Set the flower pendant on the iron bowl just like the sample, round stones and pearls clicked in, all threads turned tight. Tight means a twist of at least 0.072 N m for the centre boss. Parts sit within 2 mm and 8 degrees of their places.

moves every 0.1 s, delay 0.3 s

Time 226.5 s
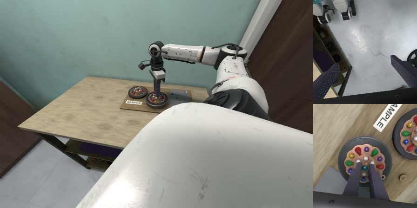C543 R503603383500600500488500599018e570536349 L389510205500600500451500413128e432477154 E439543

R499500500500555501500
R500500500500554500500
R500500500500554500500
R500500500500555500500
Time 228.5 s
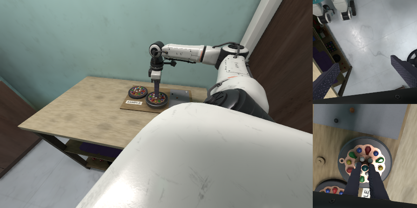C543 R503603382500600500488500401018e571535349 L389510205500600500451500413128e432477154 E439543

hold
R500500500500496500500
R500500500500477500500
R500500500500456500500
R500500500500447500500
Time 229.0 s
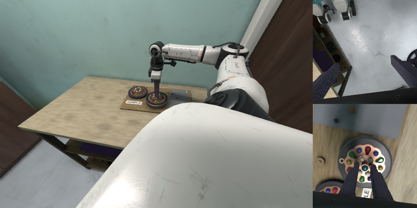C543 R503603382500600500489500401027e571535349 L389510205500600500451500413128e432477154 E439543

R500500500500445500500
R500500500500445500500
R500500500500446500500
R500500500500446500500
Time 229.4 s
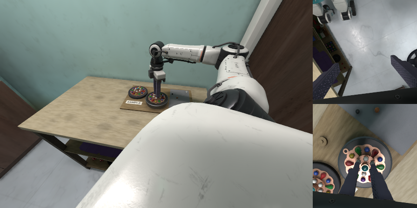C543 R503603383500600500552500415027e571535349 L389510205500600500451500413128e432477154 E439543

R500500500500445500500
R500500500501445500500
R500500500501446500500
R500500500500446500500
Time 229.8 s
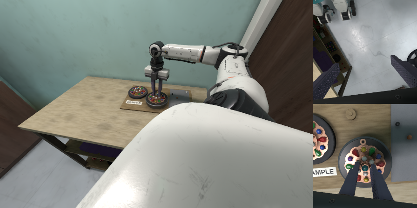C543 R503603383500600499598500482027e571535349 L389510205500600500451500413128e432477154 E439543

R500500500500446500500
R500500500500445500500
R500500500500445500500
R500500500500446500500
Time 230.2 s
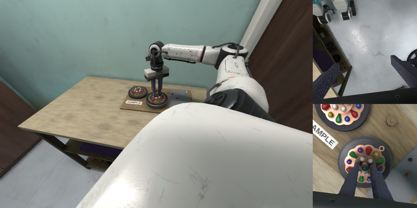C543 R503603383500600500579500562027e571535349 L389510205500600500451500413128e432477154 E439543

R500500500500446500500
R500500500500445500500
R500500500500445500500
R500500500500446500500
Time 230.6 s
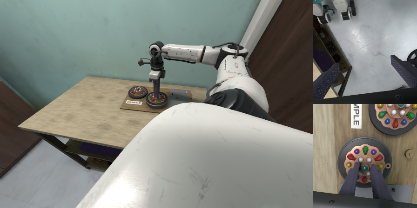C543 R503603382500600500507500600027e571535349 L389510205500600500451500413128e432477154 E439543

R500500500500446500500
R500500500500446500500
R500500500500445500500
R500500500500445500500
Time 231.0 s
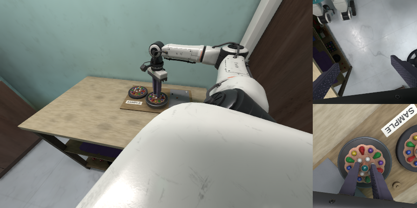C543 R503603382500600500430500571027e571535349 L389510205500600500451500413128e432477154 E439543

R500500500500446500500
R500500500500446500500
R500500500500447499500
R500500500500455499500
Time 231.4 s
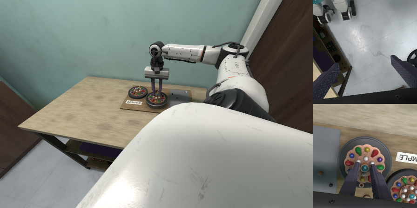C543 R503603382499600500400499495027e571535349 L389510205500600500451500413128e432477154 E439543

R500500500500465500473
R500500500500481500500
R500500500500494500500
R500500500
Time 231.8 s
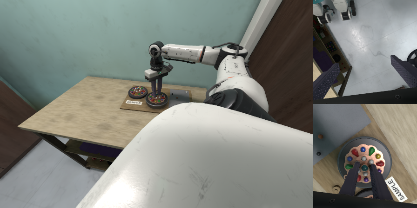C543 R503603382500600500429500429027e571535349 L389510205500600500451500413128e432477154 E439543

hold
hold
R500500500500504500500
R500500500500524500500
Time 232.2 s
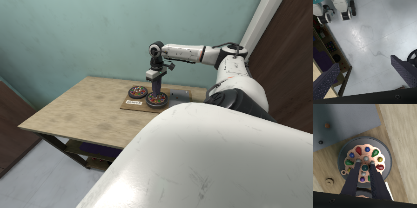C543 R503603383500600500438500422019e571535349 L389510205500600500451500413128e432477154 E439543

R500500500500544500500
R500500500500552500500
R500500500500554500500
R500500499500555500500
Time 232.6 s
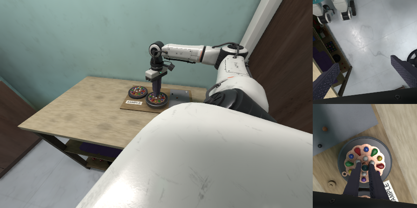C543 R503603383500600500420500440019e571535349 L389510205500600500451500413128e432477154 E439543

R500500499500555500500
R500500499500554500500
R500500500500554500500
R500500500500555500500
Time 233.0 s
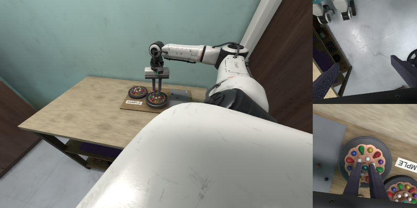C543 R503603383500600500402500520019e571535349 L389510205500600500451500413128e432477154 E439543

R500500500500555500500
R500500500500554500500
R500500500500554500500
R500500500500555500500
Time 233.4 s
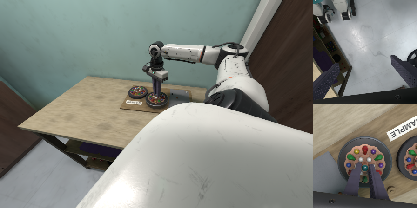C543 R503603383500600500449500586019e571535349 L389510205500600500451500413128e432477154 E439543

R500500500500555500500
R500500500500555500500
R500500500500555500500
R500500500500554500500
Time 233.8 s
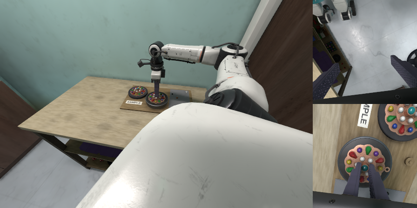C543 R504603382501600500530500595019e570535349 L389510205500600500451500413128e432477154 E439543

R500500500500554500500
R500500500501555500500
R500500500501555500500
R500500500500554500500
